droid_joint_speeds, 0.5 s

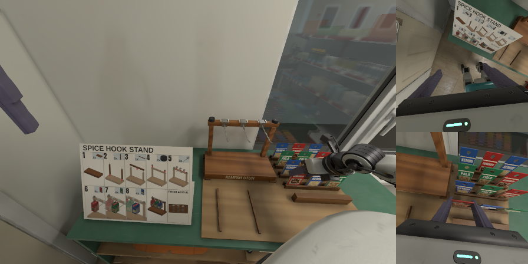R joints 98 130 -115 120 -121 51 33, 260 -612 889, 41 -27 -87, -54 -84 0, 58. L joints 149 25 -119 82 141 -101 47, 414 150 1279, 0 0 -100, 0 -100 0, 128. Torso joints 400. Base. Head -30 36. Camera 146 -44 1385, 70 -41 -59, -50 -87 0

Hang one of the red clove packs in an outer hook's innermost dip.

[-0.02, -0.16, 0.28, 0.35, -0.01, 0.40, 0.40, 0.58, 0.00, 0.00, 0.00, 0.00, 0.00, 0.00, 0.00, 0.00, -0.001, 0.000, 0.000, 0.000, 0.00, 0.00]
